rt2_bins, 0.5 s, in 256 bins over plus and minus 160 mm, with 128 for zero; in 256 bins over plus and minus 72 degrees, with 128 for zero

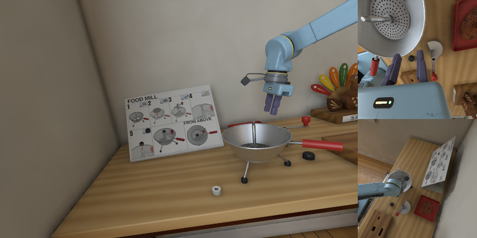R 516 236 173, 3 25 -97, 100 -8 1, 35. Camera -30 531 338, 96 3 -26, -2 -99 -17

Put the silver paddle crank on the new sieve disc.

0 164 72 86 106 130 117 132
